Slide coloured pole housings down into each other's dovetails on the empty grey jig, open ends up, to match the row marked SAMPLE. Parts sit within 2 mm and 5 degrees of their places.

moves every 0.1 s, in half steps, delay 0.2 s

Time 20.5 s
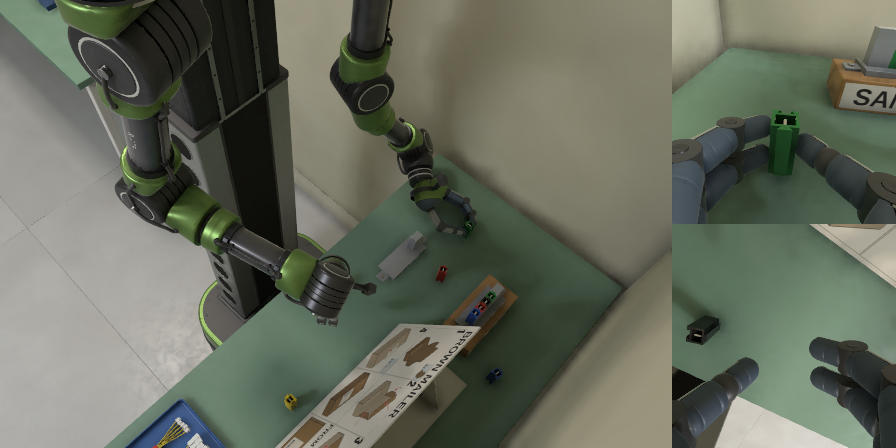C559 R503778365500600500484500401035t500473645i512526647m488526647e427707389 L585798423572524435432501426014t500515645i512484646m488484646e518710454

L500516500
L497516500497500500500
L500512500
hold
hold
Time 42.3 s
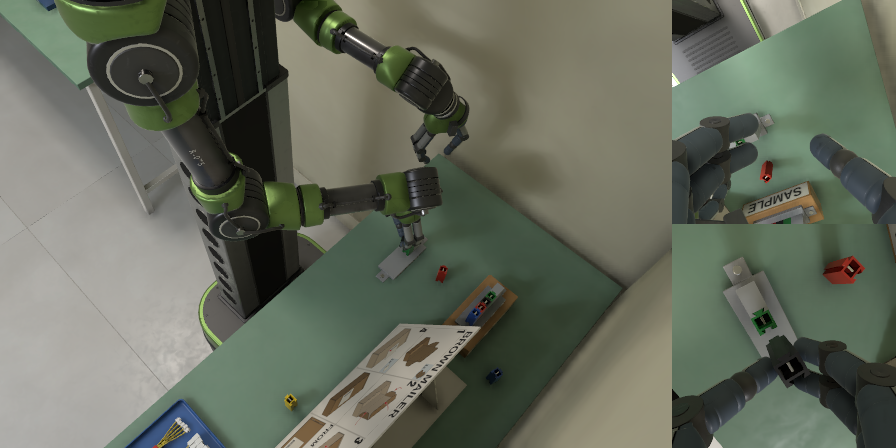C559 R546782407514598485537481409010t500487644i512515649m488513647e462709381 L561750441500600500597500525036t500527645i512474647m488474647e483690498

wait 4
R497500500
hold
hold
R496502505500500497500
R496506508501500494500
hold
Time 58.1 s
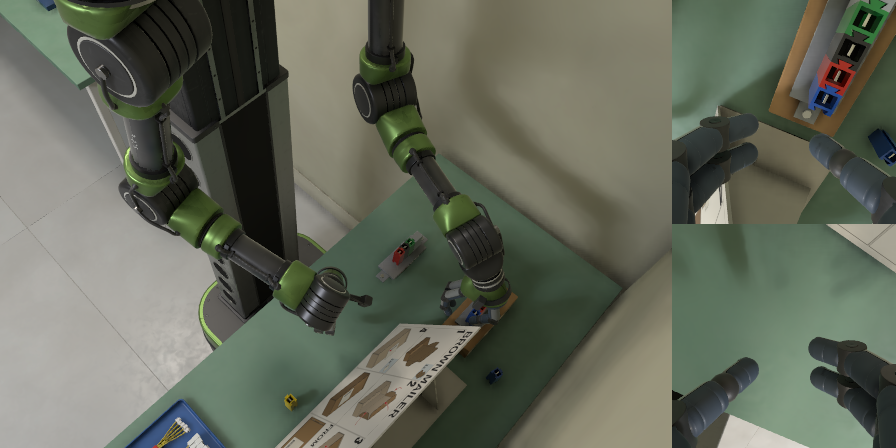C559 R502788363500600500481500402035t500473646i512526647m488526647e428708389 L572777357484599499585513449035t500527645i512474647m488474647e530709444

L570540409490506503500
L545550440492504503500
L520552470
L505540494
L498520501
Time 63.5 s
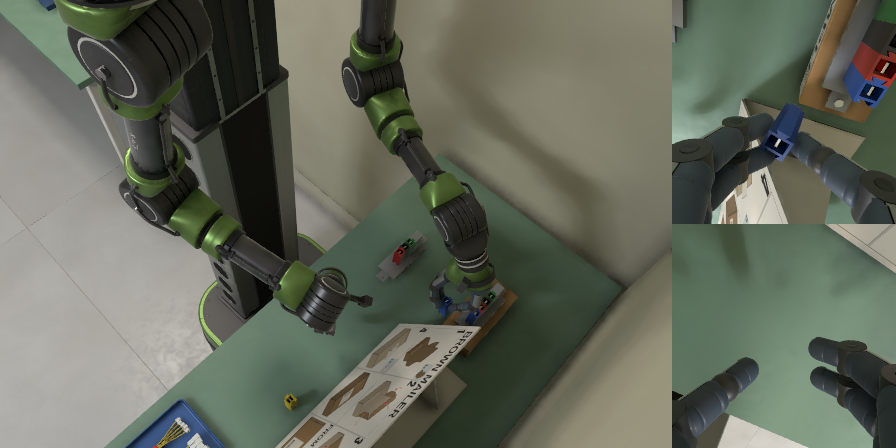C559 R502788363500600500481501402035t500473646i512526647m488526647e428708389 L561774366481598489583510445010t500513646i512485650m488487647e522710461

L423506625504486502500
L432522614504488502500
L452542584504492502500
L472554547
L489548518501498502500
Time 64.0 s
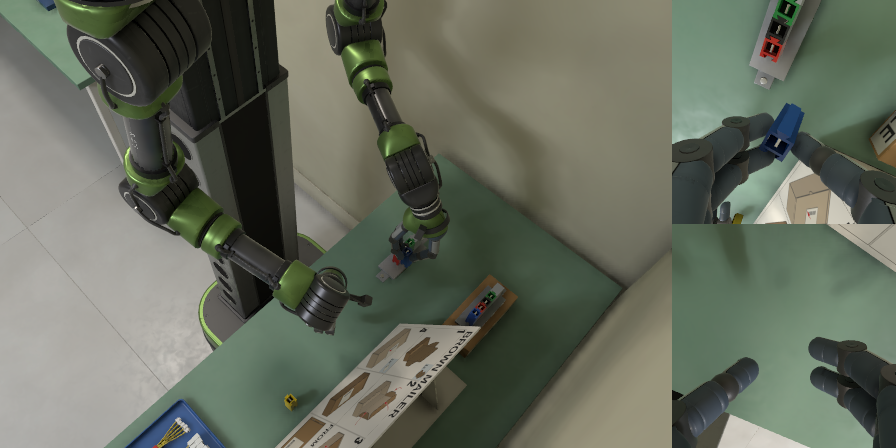C559 R502788363500600500481500402035t500473646i512526647m488526647e428708389 L544774394482598489589511456010t500513646i512485650m488487647e515704490

L495528504
hold
hold
hold
hold
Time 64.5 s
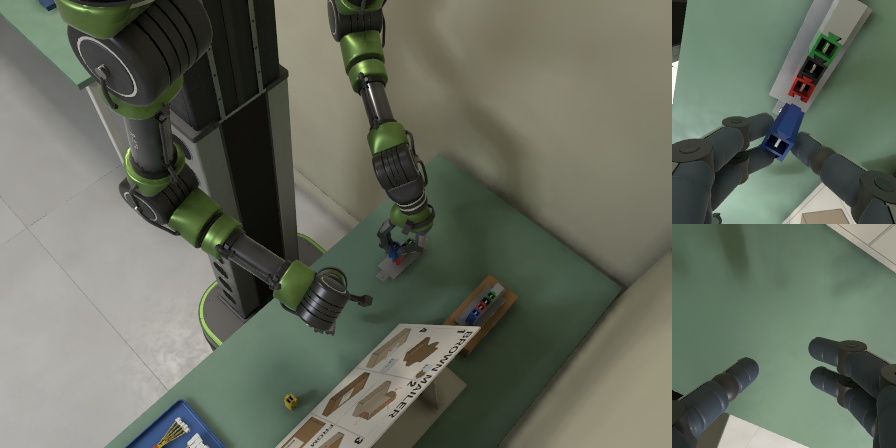C559 R502788363500600500481500402035t500473646i512526647m488526647e428708389 L540782400482598490590512458010t500513646i512485650m488487647e515702494

hold
L502500499
hold
hold
hold
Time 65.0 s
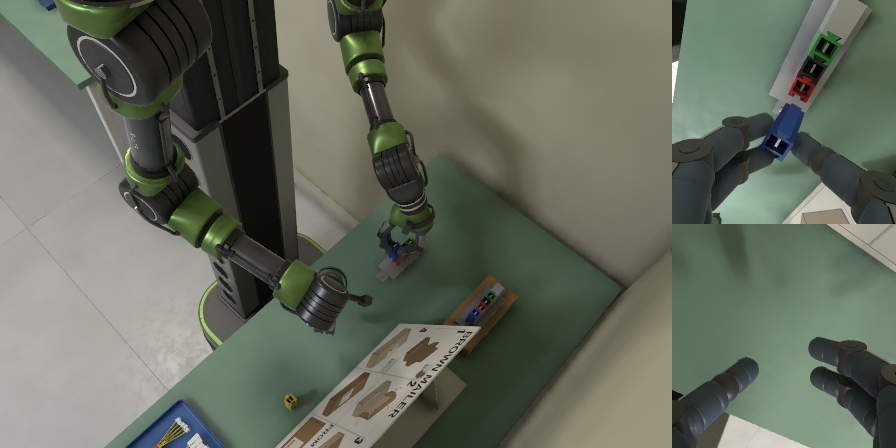C559 R502788363500600500481500402035t500473646i512526647m488526647e428708389 L540782400482598490590512458010t500513646i512485650m488487647e515702494

L502502499506498505500
L503506498511496509500
L505508496517496513500
L504508499518496511500
L504504499
hold
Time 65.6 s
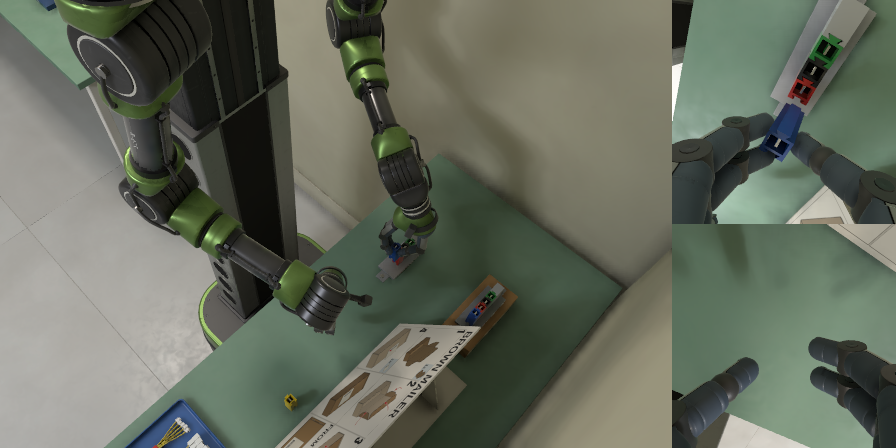C559 R502787363500600500481500402035t500473646i512526647m488526647e428708389 L541783400479597494590517460010t500513646i512485650m488487647e515704490

L498500501501500502500
L498500501
hold
hold
L500502503
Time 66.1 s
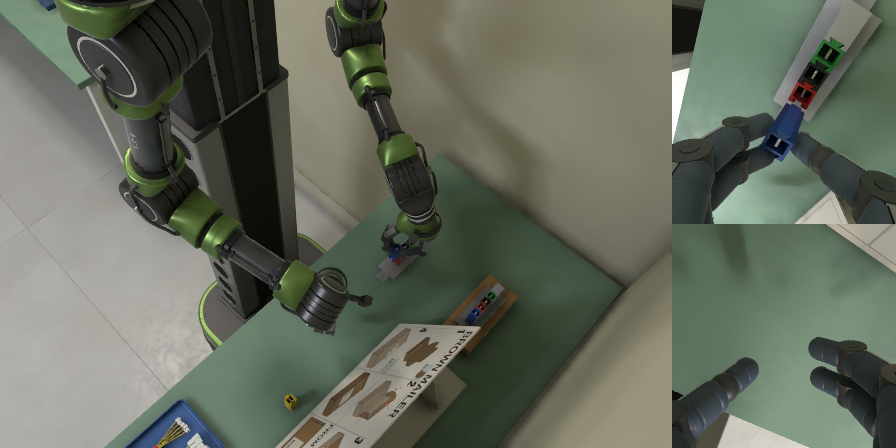C559 R502788363500600500481500402035t500473646i512526647m488526647e428708389 L541784399474597500589524462010t500513646i512485650m488487647e515705486

L500504503
L501504504
L501502504
L501504504
L501508502
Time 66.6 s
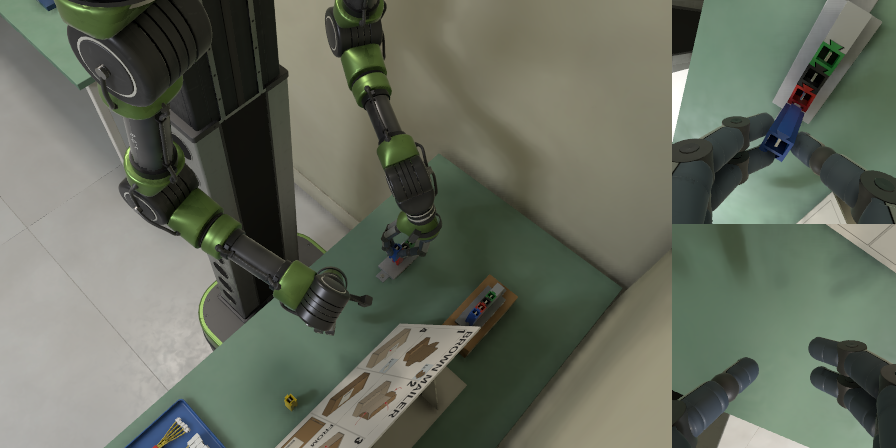C559 R502788363500600500481500402035t500473646i512526647m488526647e428708389 L541784400474597500589524462010t500513646i512485650m488487647e515705486

hold
hold
hold
L498500501
hold
L498502501
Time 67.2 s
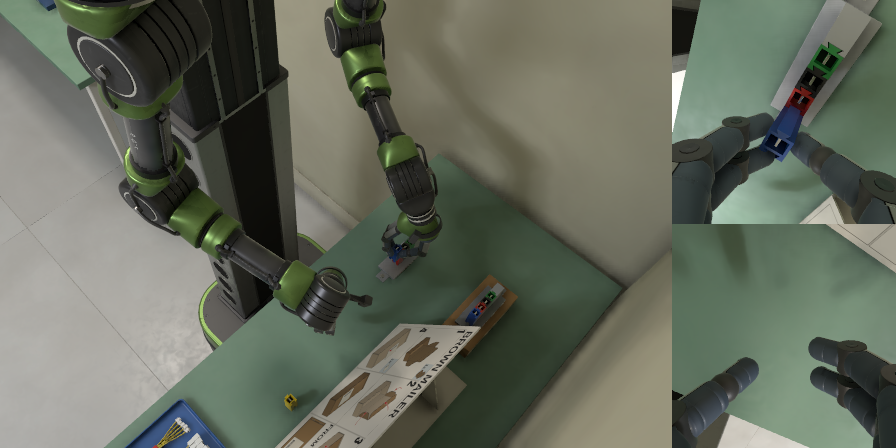C559 R502788363500600500481500402035t500473646i512526647m488526647e428708389 L542786400474597500589524462010t500513646i512485650m488487647e515705486

L498512501
L500524500
L500532500501502502500
L500534500
L500532500500504500500
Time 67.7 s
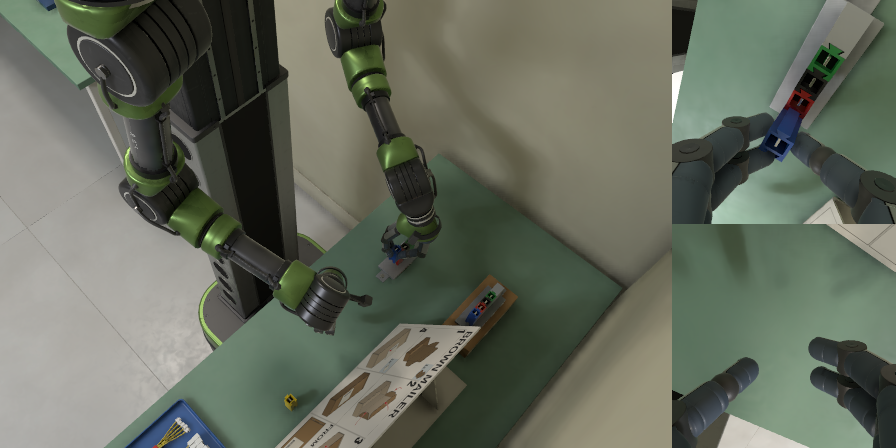C559 R502788363500600500481500402035t500473646i512526647m488526647e428708389 L541788400474597500589524462010t500513646i512485650m488487647e515705486

L498530501
L498526501499504498500
L498520501
hold
hold
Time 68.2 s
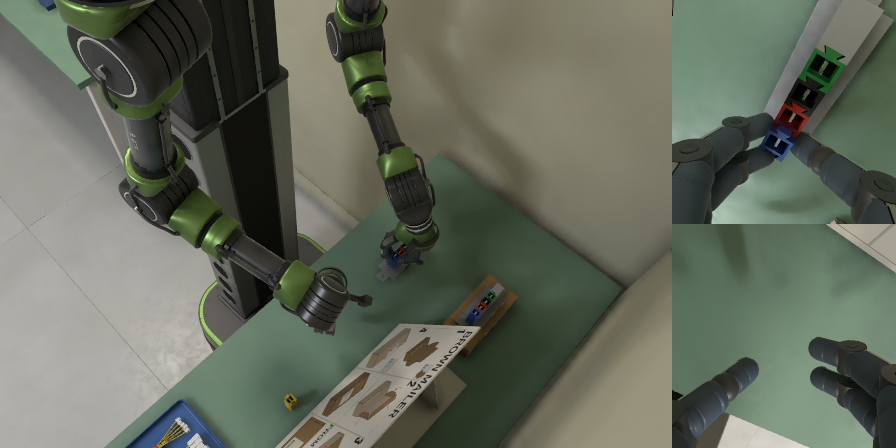C559 R502788363500600500481500402035t500473646i512526647m488526647e428708389 L541794400474596501589524460010t500513646i512485650m488487647e515706483

hold
Lt500501500i500505499
Lt500501500i500501500
L500498500t500501500i500498500m500498500
L499494498t500502500i500497500m500497500
L499472498t500504500i500496499m500495500
L498448501t500508500i500491498m500492500
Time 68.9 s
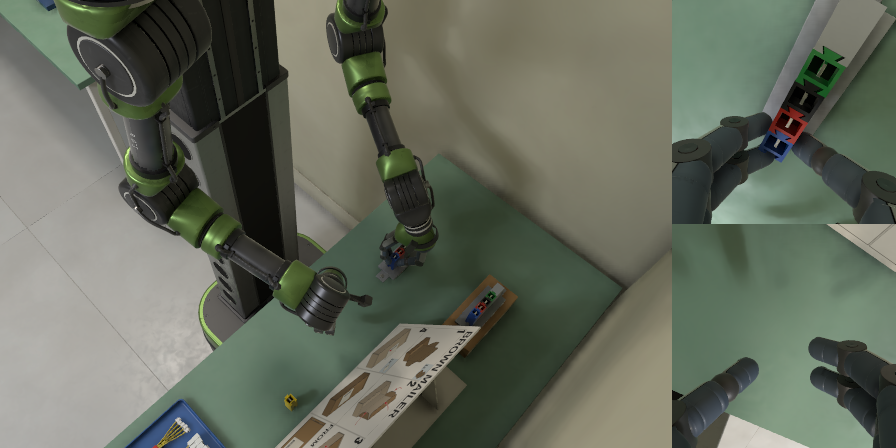C559 R502788363500600500481500402035t500473646i512526647m488526647e428708389 L541796400474597501588524460012t500514646i512483650m488486647e515706483

L505422511t500511500i500489498m500488500
L515408524t500509500i500493498m500492500
L525406534i500498498
L528412542
L527428537
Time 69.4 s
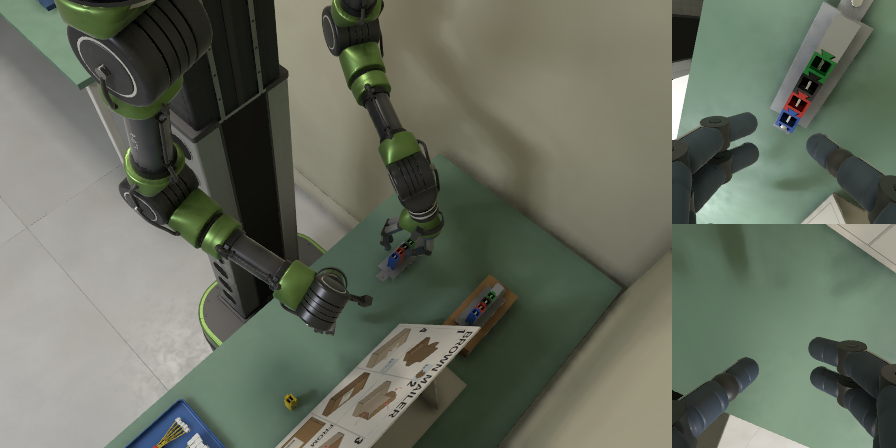C559 R502788363500600500481500402035t500473646i512526647m488526647e428708389 L543782402474597500588524460035t500526646i512473648m488475647e513705487

L522444531
L513466518i500501500
hold
hold
hold
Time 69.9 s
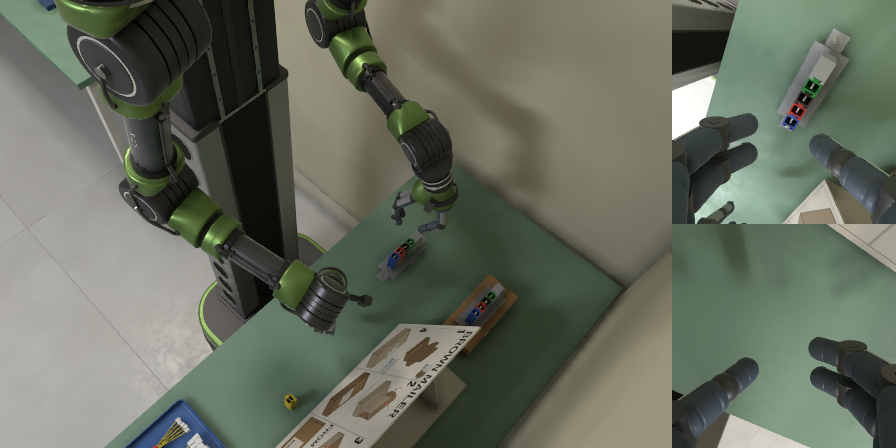C559 R502788363500600500481500402035t500473646i512526647m488526647e428708389 L548769409474597500588524460036t500527646i512474646m488474647e505702491

hold
hold
hold
hold
hold
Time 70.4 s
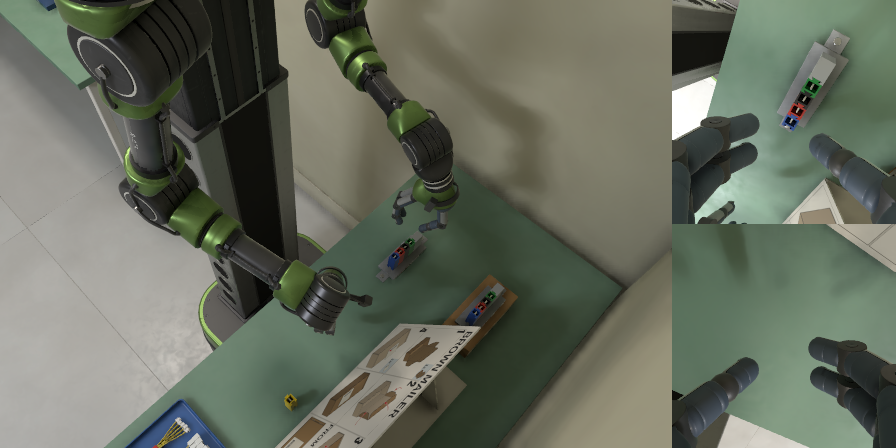C559 R502788363500600500481500402035t500473646i512526647m488526647e428708389 L548769409474597501588524460035t500527646i512474646m488474647e505702491

hold
hold
hold
hold
hold
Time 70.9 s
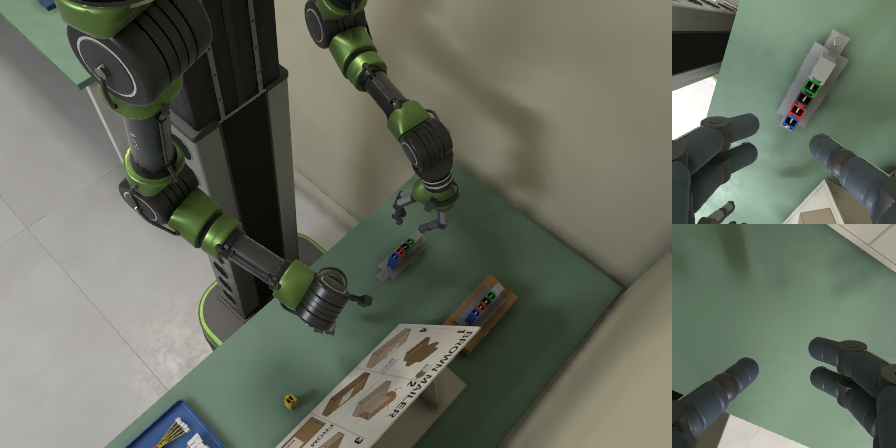C559 R502788363500600500481500402035t500473646i512526647m488526647e428708389 L548769409474597501588524460035t500527646i512474646m488474647e505702491

done
